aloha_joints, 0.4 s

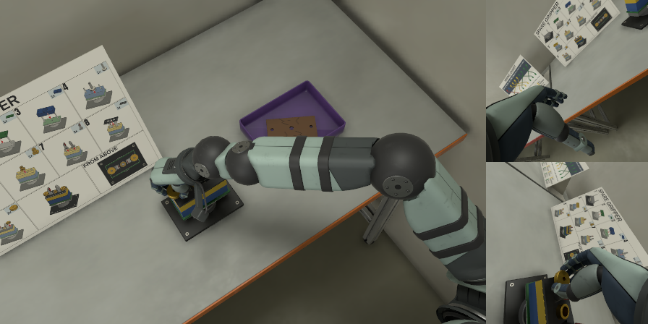R joints 135 0 31 75 18 -25 -21, 630 -22 136, 1 0 -100, 91 41 1, 24, tips 13 21 105, 17 57 105, 3 58 105, -11 52 102. L joints 156 -13 -58 120 -55 -13 -13, 438 353 172, 0 0 -100, -100 0 0, 81, tips 13 10 103, 18 -89 104, 3 -89 105, -11 -90 102. Torso joints 635. Base. Camera 242 156 1039, 32 -31 -89, -76 -65 -5
[2.730, -0.228, -1.021, 2.096, -0.969, -0.234, -0.228, 1.00, 0.013, 0.010, 0.103, 0.018, -0.089, 0.104, 0.003, -0.089, 0.105, -0.011, -0.090, 0.102, 2.365, -0.002, 0.546, 1.302, 0.315, -0.433, -0.375, 0.29, 0.013, 0.021, 0.105, 0.017, 0.057, 0.105, 0.003, 0.058, 0.105, -0.011, 0.052, 0.102, 0.635, 0.000, 0.000, 0.000]

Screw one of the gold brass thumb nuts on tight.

[2.728, -0.227, -1.020, 2.094, -0.968, -0.234, -0.227, 1.00, 0.013, 0.010, 0.103, 0.018, -0.089, 0.104, 0.003, -0.089, 0.105, -0.011, -0.090, 0.102, 2.365, -0.031, 0.551, 1.302, 0.381, -0.409, -0.284, 0.11, 0.013, 0.032, 0.101, 0.017, 0.051, 0.103, 0.003, 0.054, 0.104, -0.011, 0.052, 0.102, 0.634, 0.000, 0.000, 0.000]
